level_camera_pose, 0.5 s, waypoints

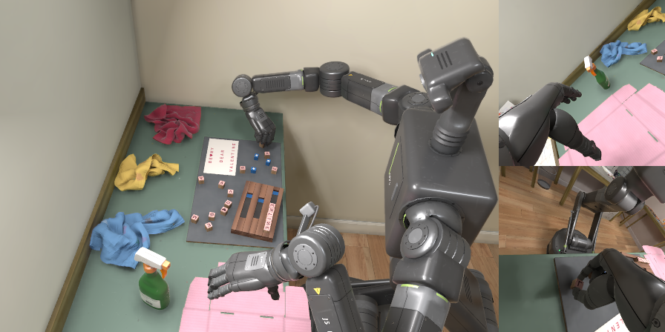R 127 982 1129, 0 100 1, 74 0 -67, 4, tips 15 32 124, 16 60 125, 7 44 70, -10 40 62, -21 39 56. L 51 738 412, 0 100 0, 98 0 -22, 96, tips 15 12 123, 21 -106 124, 4 -106 125, -13 -107 122, -28 -104 102. Base. Camera 1014, 6 70 71, 100 -8 0
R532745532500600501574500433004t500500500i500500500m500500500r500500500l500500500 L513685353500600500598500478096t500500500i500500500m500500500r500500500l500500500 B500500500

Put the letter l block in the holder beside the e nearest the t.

R533735522500600500579500438000t501512496i502489496m500500495r500501496l499501497
